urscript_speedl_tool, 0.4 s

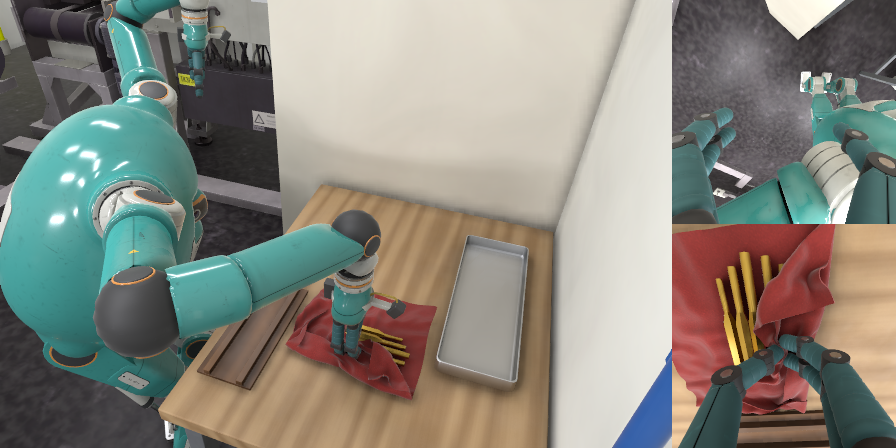R 32 670 552, 0 100 0, -35 0 -94, 0, tips 0 -8 146, 12 3 147, -12 5 147. L -345 482 1231, -9 99 -3, 25 -1 -97, 106, tips 0 62 145, 12 -61 146, -12 -61 146. Base. Camera 1583, 1 60 80, 100 -1 0

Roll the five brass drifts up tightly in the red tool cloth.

speedl(in_tool([-0.001, -0.003, 0.000, 0.00, 0.00, 0.00]), a=5) # right
rq_move(254) # right
set_thumb([0.000, 0.000, 0.000]) # right
set_index([0.000, 0.000, 0.000]) # right
set_middle([0.000, -0.003, -0.002]) # right
speedl(in_tool([0.000, 0.000, 0.000, 0.00, 0.00, 0.00]), a=5) # left
rq_move(39) # left
set_thumb([0.000, 0.000, 0.000]) # left
set_index([0.000, 0.000, 0.000]) # left
set_middle([0.000, 0.000, 0.000]) # left
set_base([0.000, 0.000, 0.000])
